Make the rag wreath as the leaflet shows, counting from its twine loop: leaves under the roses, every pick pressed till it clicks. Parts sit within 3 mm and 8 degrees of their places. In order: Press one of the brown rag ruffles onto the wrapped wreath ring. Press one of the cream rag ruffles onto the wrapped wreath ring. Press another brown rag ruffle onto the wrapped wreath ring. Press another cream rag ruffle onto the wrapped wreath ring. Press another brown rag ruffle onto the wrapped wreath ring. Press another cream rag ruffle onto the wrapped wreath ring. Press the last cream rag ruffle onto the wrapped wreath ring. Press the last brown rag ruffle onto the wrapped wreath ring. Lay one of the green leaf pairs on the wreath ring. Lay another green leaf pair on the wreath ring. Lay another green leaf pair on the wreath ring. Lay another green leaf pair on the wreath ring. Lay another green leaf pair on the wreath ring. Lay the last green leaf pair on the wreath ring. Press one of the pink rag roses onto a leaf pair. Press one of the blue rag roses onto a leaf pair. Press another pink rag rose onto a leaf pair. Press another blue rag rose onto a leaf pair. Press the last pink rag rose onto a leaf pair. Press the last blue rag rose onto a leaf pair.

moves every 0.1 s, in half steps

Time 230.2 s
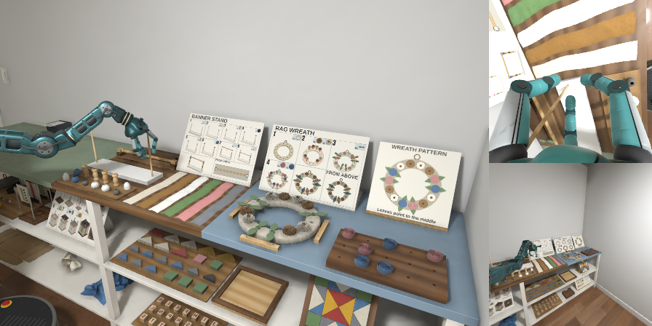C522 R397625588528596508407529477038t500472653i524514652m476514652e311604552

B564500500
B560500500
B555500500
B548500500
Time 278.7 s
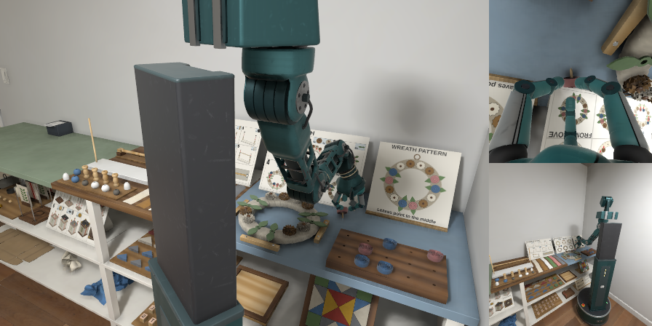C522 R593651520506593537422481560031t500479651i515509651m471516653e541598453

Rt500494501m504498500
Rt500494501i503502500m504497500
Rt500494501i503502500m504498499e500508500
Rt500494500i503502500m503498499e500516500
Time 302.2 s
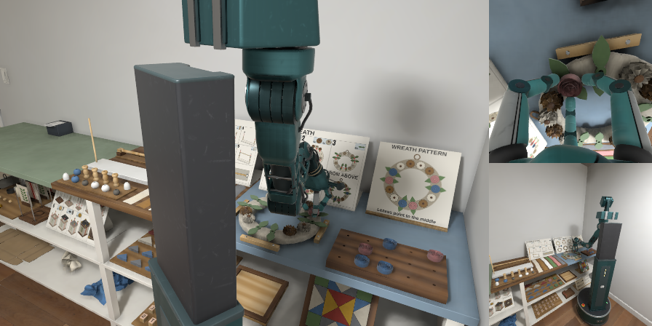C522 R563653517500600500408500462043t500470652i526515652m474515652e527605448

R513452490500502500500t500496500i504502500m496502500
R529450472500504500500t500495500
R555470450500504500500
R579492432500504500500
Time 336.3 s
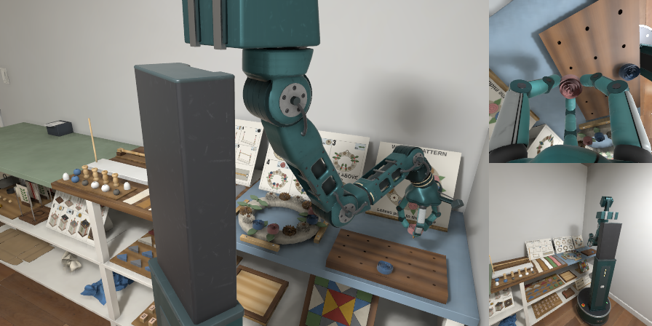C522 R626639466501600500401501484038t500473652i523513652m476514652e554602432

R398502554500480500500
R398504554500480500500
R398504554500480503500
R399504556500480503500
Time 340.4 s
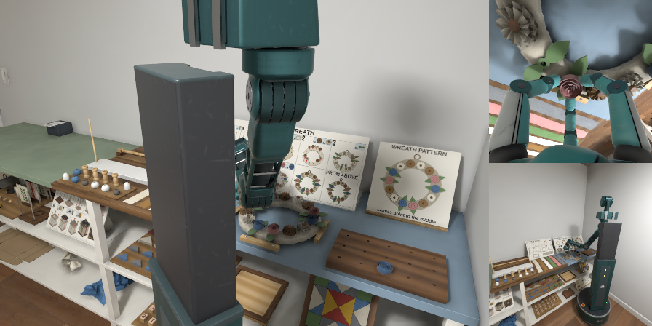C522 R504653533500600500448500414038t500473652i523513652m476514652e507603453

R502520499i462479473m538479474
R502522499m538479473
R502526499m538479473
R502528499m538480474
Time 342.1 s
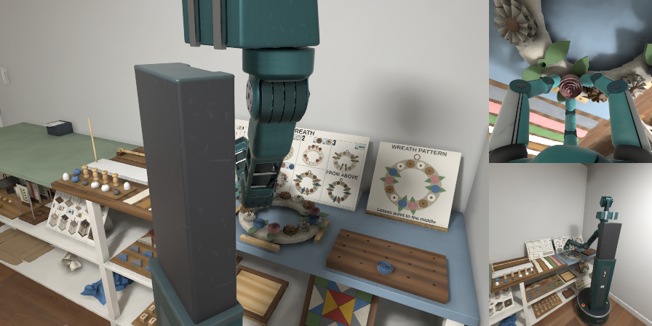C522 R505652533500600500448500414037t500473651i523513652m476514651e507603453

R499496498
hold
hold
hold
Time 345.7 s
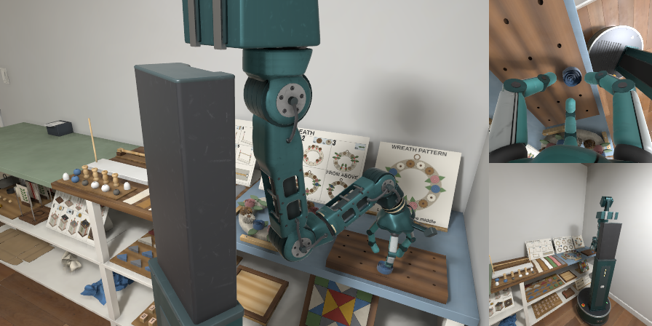C522 R601647443500600500402500481053t500465652i530517652m470517652e527614416

hold
hold
hold
R499516498
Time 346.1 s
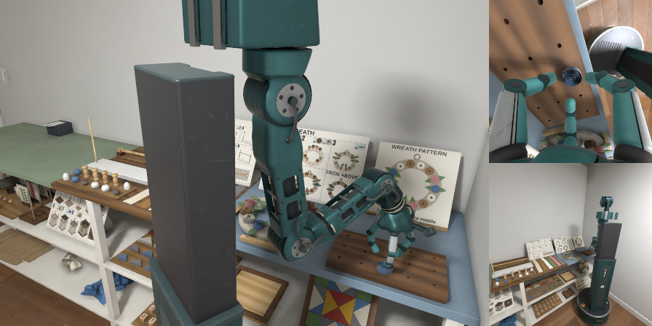C522 R601648444500600500402500481053t500465652i530517652m470517652e527614416

R496532498
R496540498
R499536498
R499522498
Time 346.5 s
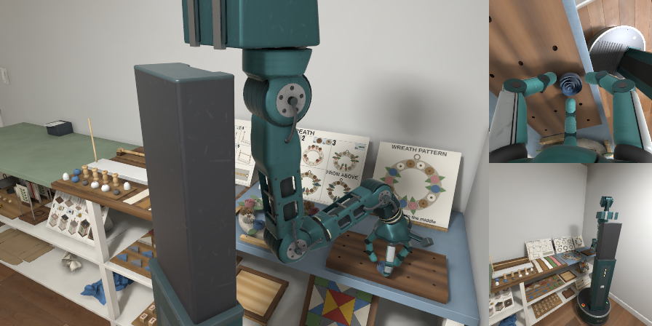C522 R600655443500600500402500481053t500465652i530517652m470517652e525614414

R500508500500502500500
hold
hold
R500500500t500502500i498499500m502499500
R500502500t500508500i493496500m507496500
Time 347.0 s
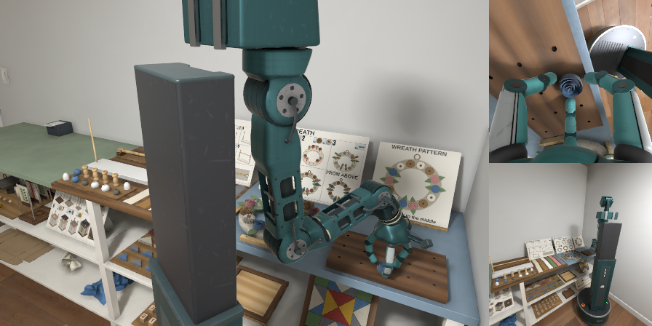C522 R600656443500600500402500482051t500466652i529517652m471517652e524614414

Rt500502499i497498499m503498499
R500502500t500513496i484490494m516491494
R500500500t500503500i497499500m502499500
R500496500t500501500i498499500m502499500
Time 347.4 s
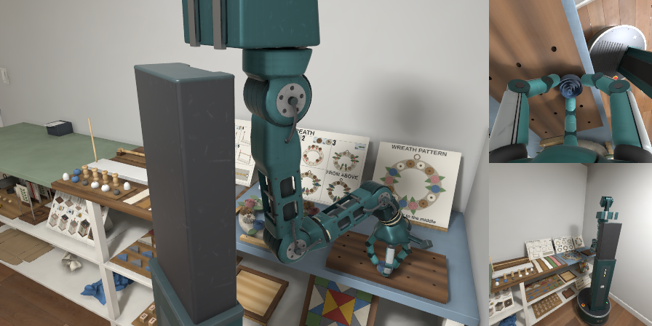C522 R600656443500600500402500482041t500471652i525514652m475514652e524614414

R500480500t500513495i482490492m518490492
R500464500t500525488i468482480m532482480
R500446500500502500500t500530484i463479474m537479474
R496434505m535480475
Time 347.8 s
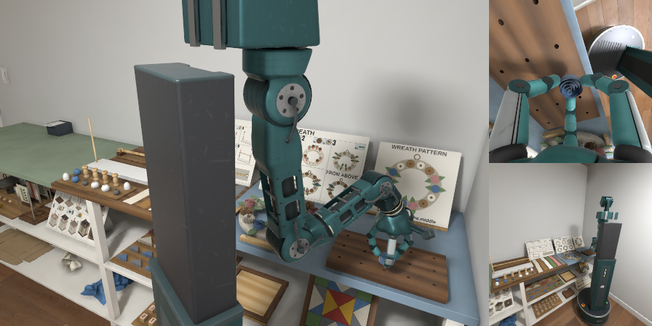C522 R600649443500600500402500483037t500473651i523513651m477513651e526614415

R478440527498492501500
R455456550498478501500t500528485
R437476569501472502500m535480476
R426490580501472502500
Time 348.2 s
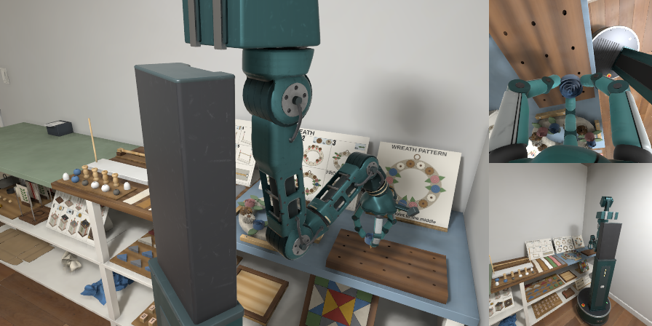C522 R590639455500600500405500468037t500473651i523513651m477513651e526614417

R424498584501474502500
R425500586501474502500
R425504586501476502500
R424504584501478502500
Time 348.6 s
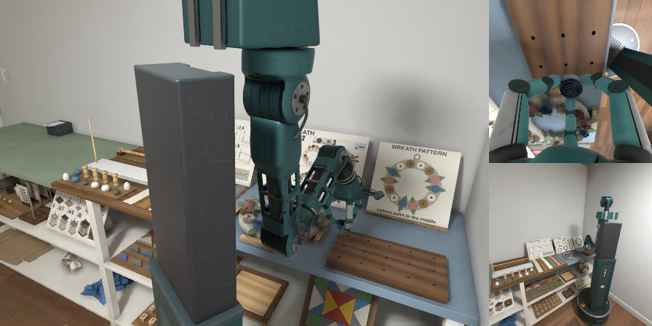C522 R573639474500600500413500451037t500473651i523513651m477513651e523614419

R424504584501478502500
R423502587501478502500
R423502587501478502500
R425502586501478502500
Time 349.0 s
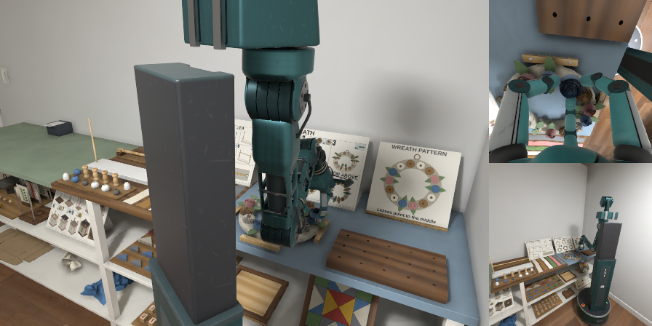C522 R557640492500600500422500437037t500473651i523513651m477513651e522613426

R424502584501480502500
R424502584501480502500
R424502584501478502500
R425502586501478502500
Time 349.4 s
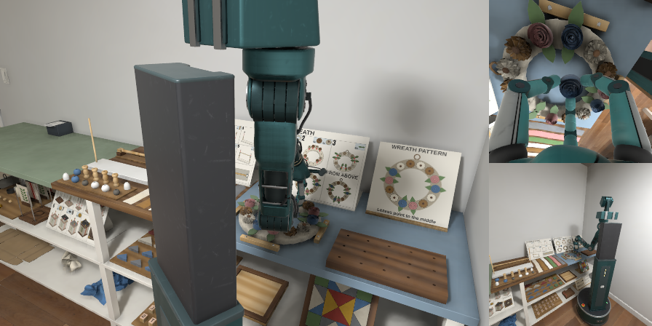C522 R542640508500600499432499427037t500473651i523513651m477513651e520610437

R425500586501478502500
R424500584503478500500
R424502584503480500500
R425502583500480500500
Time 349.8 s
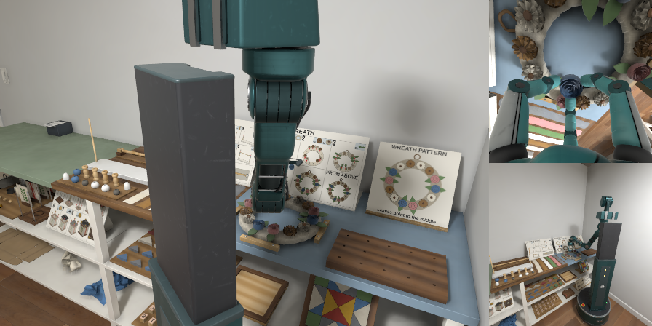C522 R526641527500600499444500417037t500473651i523513651m477513651e515605450

R433500577500480500500
R442500565503484500500
R457502549503488500500
R470500533501492502500
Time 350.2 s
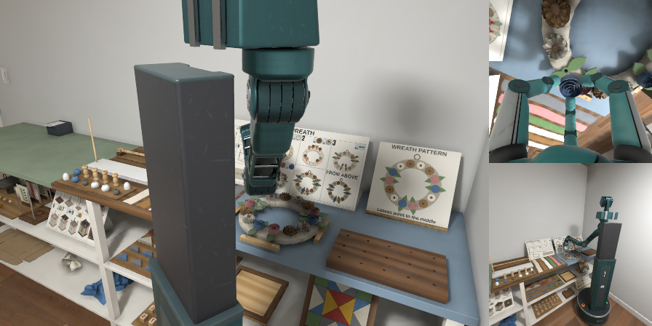C522 R512641542500600499456499410037t500473651i523513651m477513651e510598462

R485500517501496502500
R496500505
hold
hold
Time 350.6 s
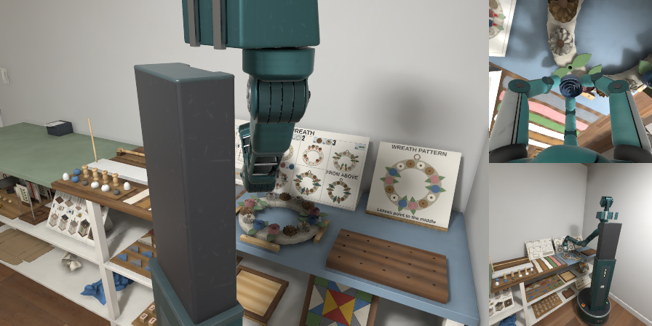C522 R511641544500600499457499410037t500473651i523513651m477513651e510596464

hold
R508516501503498500500
R514532502
R513538500
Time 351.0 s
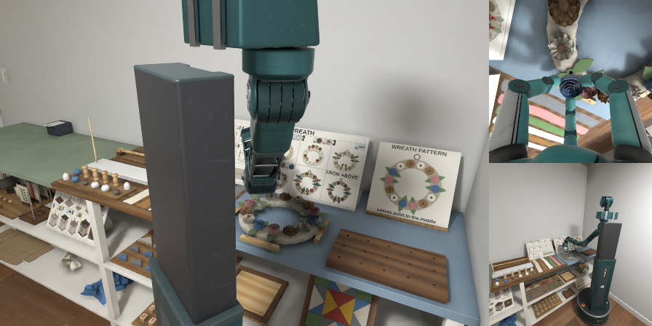C522 R513646544500600501457500409037t500473651i523513651m477513651e511597463

R507534499
R504532499
R502528499
R499518498
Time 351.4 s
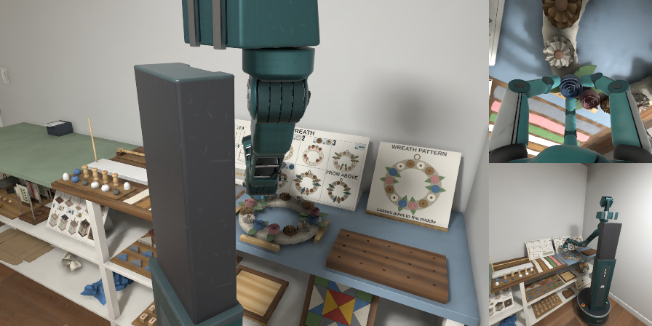C522 R514652544500600501457500409037t500473651i523513651m477513651e511598462

hold
hold
hold
R500510500
R500520500
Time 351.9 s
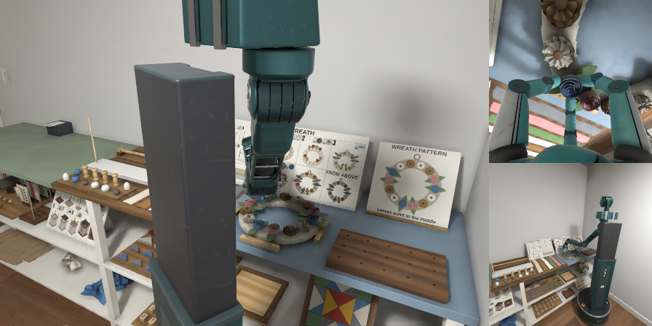C522 R513653544500600501457501409037t500473651i523513651m477513651e511598462

R500522500
R502524499
R502526499
R502528499
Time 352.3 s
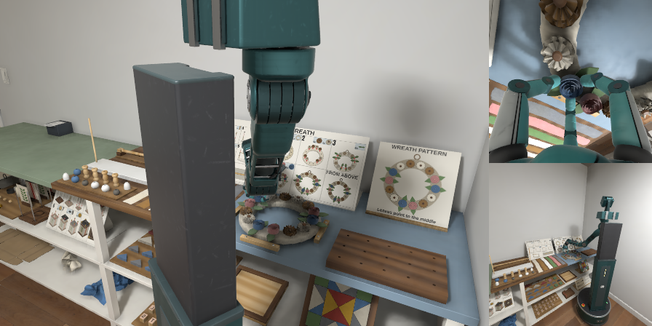C522 R513654544500600502458502409037t500473651i523513651m477513651e511597462

hold
R500524500
R500514500
R500504500
R500492500
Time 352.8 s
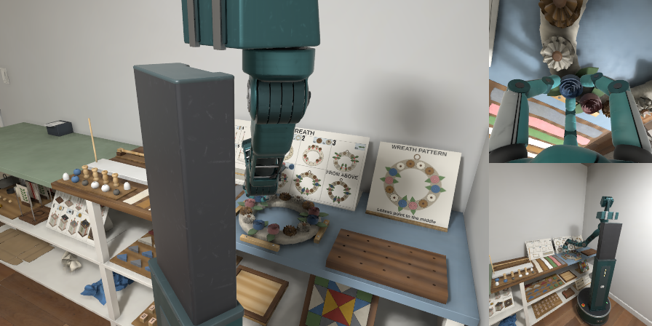C522 R513654544500600501457501409037t500473651i523513651m477513650e511598462

R500480500
R500480500
hold
hold
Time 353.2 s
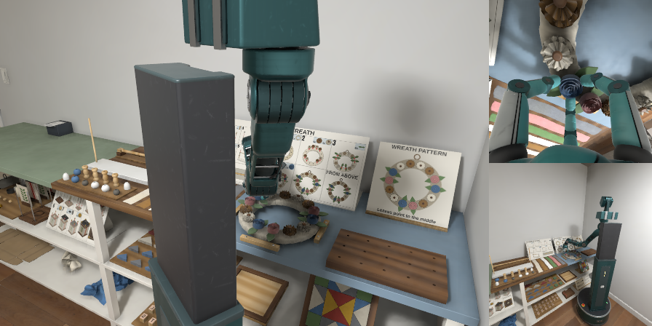C522 R513652544499600501457501409037t500473651i523513651m477513651e511598462

hold
hold
R500510500t500515494i480488490m519489491
R499518498t500499500i499500500m501500500
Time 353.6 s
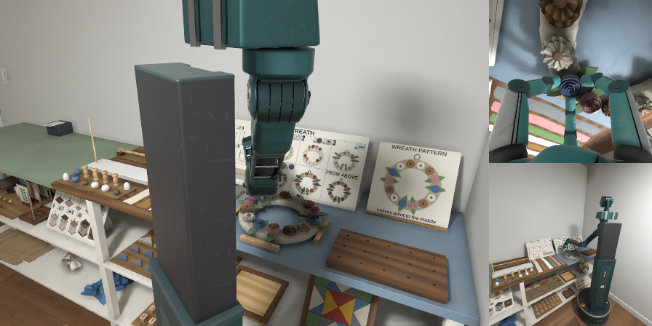C522 R513653544499600501457501410038t500473651i523514651m477513651e511598461

R500512497i501500500m499500500
R502500499t500499500i501501500m499500500
R502484499t500499500i501501500m499500500
R502464499i502501500m499501500
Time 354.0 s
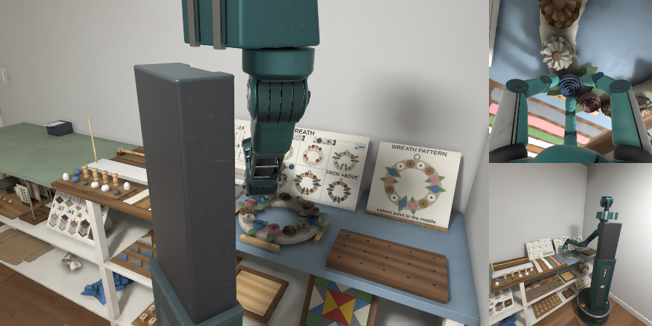C522 R514653544500600501457501409043t500470651i525515652m475515651e511598462

R500436500
R499416498t500498500i503502500m497502500
R499396498t500497501i503502501m497502501
R499388493t500497501m497502501
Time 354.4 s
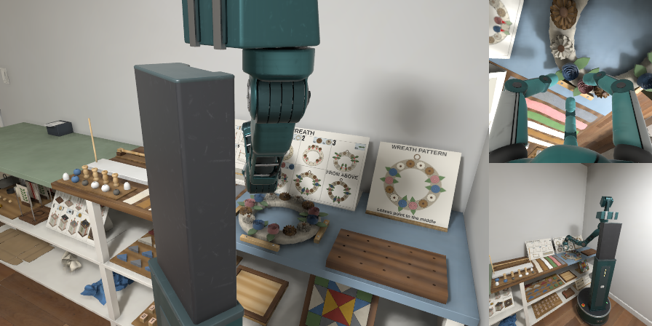C522 R513635544500600501457501410048t500468651i528516652m472516652e511596464

R498394468
R495408441
R492438421497500500500t500499500m499501500
R492464415
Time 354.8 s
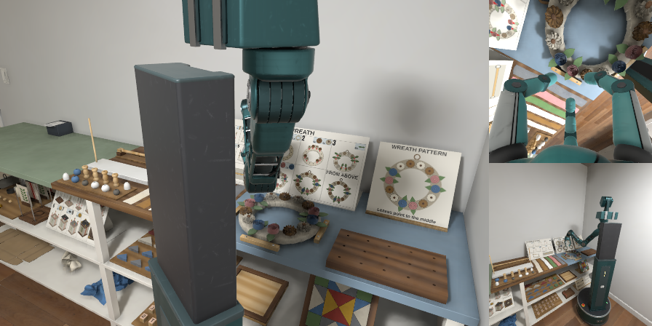C522 R512616533500600502457501410051t500466652i529517652m471517652e510597462

R494486426
R495496448
R498502474
hold
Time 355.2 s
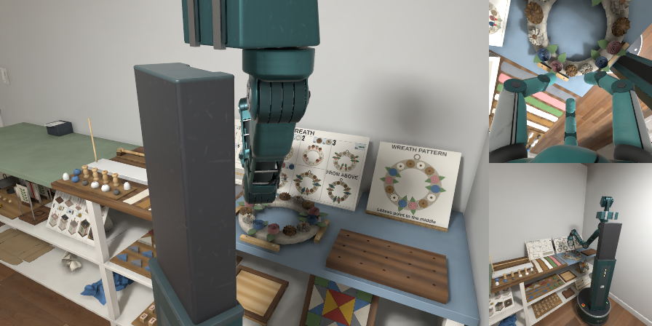C522 R511614521500600501457501410052t500466652i529517652m470517652e510601456

hold
hold
hold
hold
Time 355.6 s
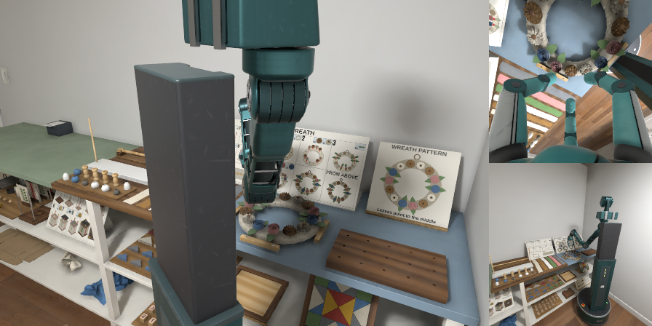C522 R511614521500600500457500410052t500466652i529517652m470517652e510601457

hold
hold
hold
hold
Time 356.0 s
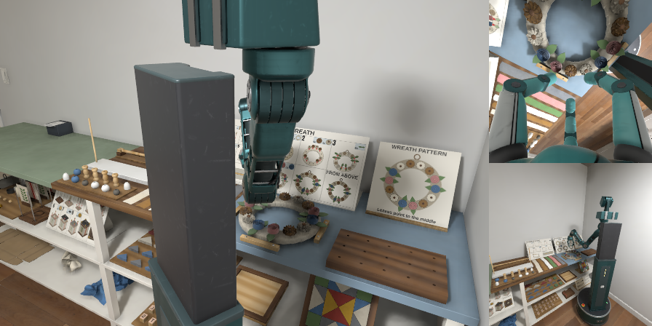C522 R511614521500600500457500410052t500466652i529517652m470517652e510601457

hold
hold
hold
hold
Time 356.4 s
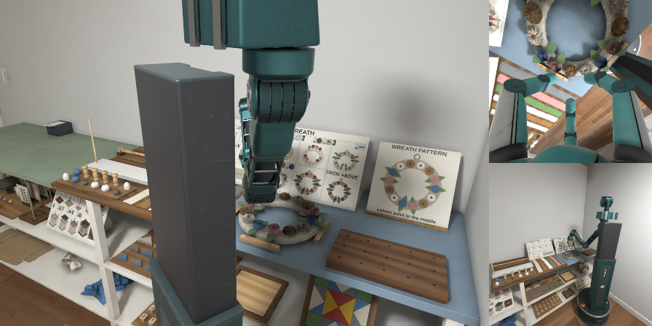C522 R511614521500600500457500410052t500466652i529517652m470517652e510601457

done
